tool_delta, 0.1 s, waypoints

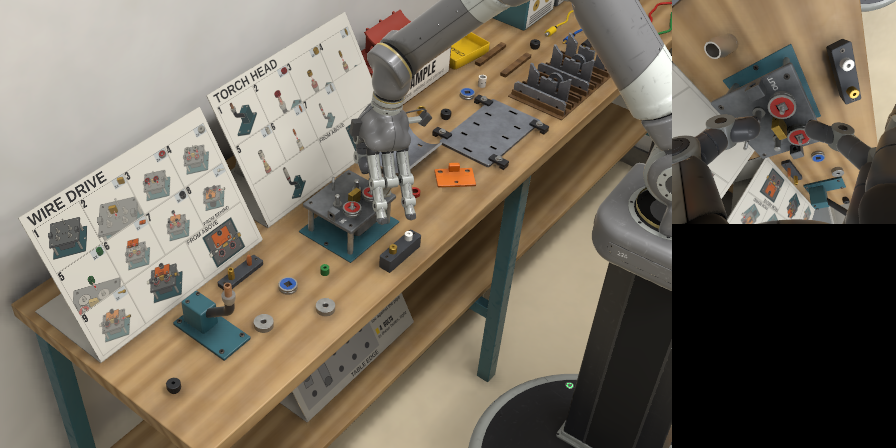R 75 1236 1475, -13 99 -5, 35 0 -94, 47, tips 0 -37 158, 30 121 160, 0 33 160, -30 122 159. Base. Camera 2221, 0 68 74, 100 0 0

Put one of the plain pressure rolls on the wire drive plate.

R489509479500500499498t500502500i500504496m500500500r500503498 B500500500
